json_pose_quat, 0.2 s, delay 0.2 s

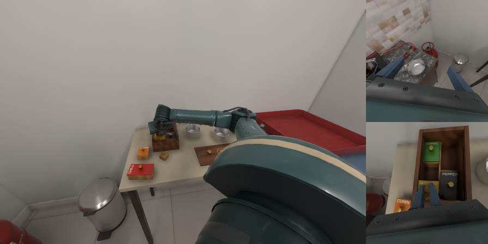R 540 -407 95, 53 -25 -81, -43 -90 0, 14. L 316 372 404, 86 11 -50, -11 -92 -38, 110. Base. Head -50 31. Camera 87 -69 494, 55 -66 -51, -77 -64 0
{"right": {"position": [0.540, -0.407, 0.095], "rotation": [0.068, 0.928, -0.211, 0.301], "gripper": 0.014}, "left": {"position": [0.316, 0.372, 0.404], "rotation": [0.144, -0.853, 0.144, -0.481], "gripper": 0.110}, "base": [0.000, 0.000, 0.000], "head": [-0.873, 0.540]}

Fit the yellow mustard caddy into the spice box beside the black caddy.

{"right": {"position": [0.541, -0.407, 0.087], "gripper": 0.000}}
